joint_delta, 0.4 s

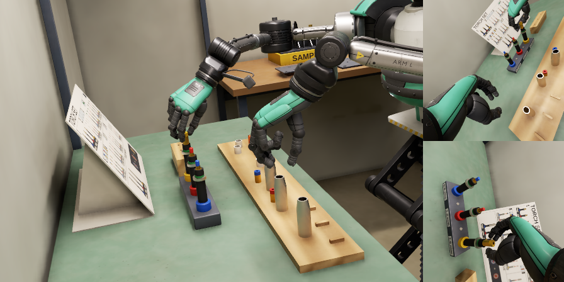R joints 97 31 -87 86 56 -64 14, 647 -87 140, 27 -33 -90, 78 63 0, 22, tips 15 28 124, 24 65 125, 7 66 126, -10 40 66, -21 40 59. L joints 86 73 -66 106 90 -67 2, 522 287 179, 0 0 -100, -87 50 1, 23, tips 15 -27 124, 24 -66 126, 7 -65 126, -10 -40 66, -21 -39 59. Torso joints 251. Base. Camera 774 1107 519, -15 -93 -32, -97 20 -12

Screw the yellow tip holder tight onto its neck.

R507509448576354503504499t500500500i501500500m500500500r500500500l500500499 L500500500500500500500499m500500500r500500500l500499499
